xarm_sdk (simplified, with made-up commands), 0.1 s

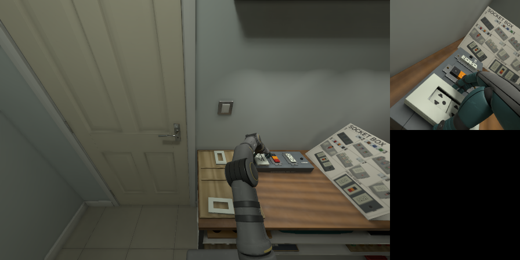R 613 -259 69, 22 -2 -97, -2 -100 2, 65, tips 13 0 105, 20 77 105, 5 77 105. Base. Camera 29 158 677, 82 0 -57, 0 -100 0
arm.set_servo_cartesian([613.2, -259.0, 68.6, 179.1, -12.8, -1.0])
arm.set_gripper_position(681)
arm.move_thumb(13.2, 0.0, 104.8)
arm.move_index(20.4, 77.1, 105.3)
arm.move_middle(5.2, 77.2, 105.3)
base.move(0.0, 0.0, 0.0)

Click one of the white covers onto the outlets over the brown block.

arm.set_servo_cartesian([613.4, -258.7, 60.2, 179.0, -12.9, -0.9])
arm.set_gripper_position(527)
arm.move_thumb(14.0, 21.6, 104.8)
arm.move_index(19.1, 67.2, 106.2)
arm.move_middle(5.5, 65.8, 104.2)
base.move(0.0, 0.2, 0.0)
